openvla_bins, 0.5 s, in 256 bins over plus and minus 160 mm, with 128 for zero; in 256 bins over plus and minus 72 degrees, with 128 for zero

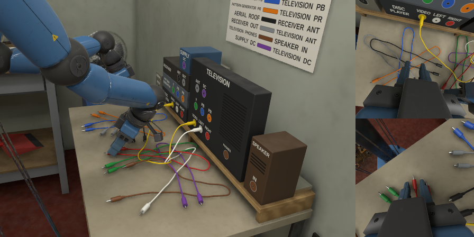R -204 97 950, -59 71 38, 6 -43 90, 27. L -169 -81 1099, 35 77 54, 38 41 -83, 27. Base. Camera 1308, 5 -90 -43

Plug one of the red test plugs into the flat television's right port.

128 132 130 128 127 129 0 128 128 128 128 128 128 74 128 128 128
